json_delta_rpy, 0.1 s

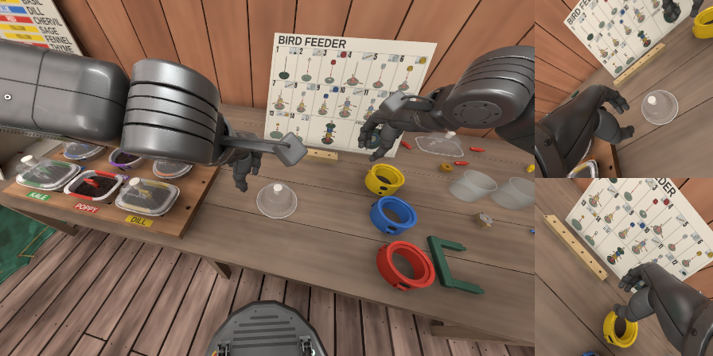R 495 -273 101, 2 1 -100, 100 2 2, 32, tips 15 23 125, 23 70 125, 6 70 125, -10 41 66, -22 39 59. L 410 22 111, 0 0 -100, -95 30 0, 32, tips 15 -24 125, 24 -70 126, 6 -70 125, -10 -40 66, -21 -39 60. Base. Camera 175 -5 395, 63 -3 -77, -4 -100 1

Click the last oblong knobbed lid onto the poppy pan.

{"right": {"position": {"x": 3.2, "y": -24.2, "z": -0.1}, "rotation": {"roll": -0.1, "pitch": 0.0, "yaw": -0.9}, "grip": 0.34}, "left": {"position": {"x": 2.2, "y": -16.2, "z": -4.0}, "rotation": {"roll": 0.1, "pitch": 0.0, "yaw": 0.5}}}
